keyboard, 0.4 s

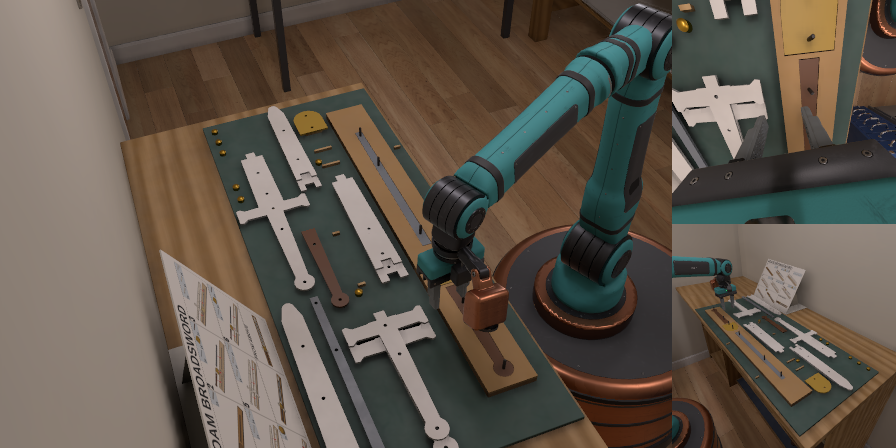R 147 1076 892, 0 100 1, 89 0 45, 47. Base. Camera 1167, -4 70 71, 100 5 0

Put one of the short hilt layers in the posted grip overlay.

> a16 r1 s16 e32
